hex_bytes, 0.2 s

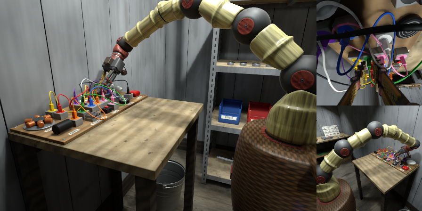R -271 239 930, -37 72 -59, 84 -1 -55, 19. Base. Camera 310, 0 31 95, 100 0 0

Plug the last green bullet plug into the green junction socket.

7F78047FE800800800FFF800800800
